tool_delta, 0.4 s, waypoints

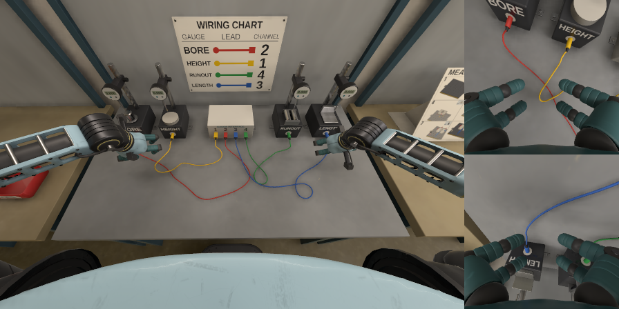R 379 540 375, 13 90 41, -98 17 -6, 43, tips 19 -30 114, 19 29 114, -19 29 114, -19 -30 114. L -308 491 332, -7 91 41, 95 -6 30, 44, tips 19 30 114, 19 -30 114, -19 -30 114, -19 30 114. Base. Head 0 57. Camera 617, 0 84 54, 100 0 0

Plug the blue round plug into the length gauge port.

R562564429494501493501t500500500i500501500m500501500r500499500 L500500500500500500501t500500499i500500500m500500500r500501500 B500500500 E499500
